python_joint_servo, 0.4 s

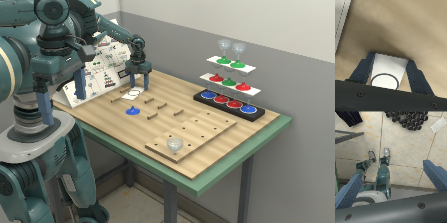R joints -10 126 36 123 -49 88 -134, 319 -267 415, 0 0 -100, 0 -100 0, 110. L joints 98 132 -129 91 -96 56 -130, 44 633 25, 1 0 -100, 100 -4 1, 57. Torso joints 504. Base. Camera 804 -887 807, -33 81 -48, 93 37 -1
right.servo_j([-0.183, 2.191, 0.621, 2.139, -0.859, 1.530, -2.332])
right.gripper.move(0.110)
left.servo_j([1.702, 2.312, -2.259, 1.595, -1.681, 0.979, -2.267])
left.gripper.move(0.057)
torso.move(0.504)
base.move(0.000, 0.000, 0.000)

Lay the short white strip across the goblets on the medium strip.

right.servo_j([-0.185, 2.187, 0.617, 2.145, -0.865, 1.524, -2.330])
left.servo_j([1.644, 2.358, -2.127, 1.669, -1.673, 1.069, -2.209])
left.gripper.move(0.046)
torso.move(0.506)
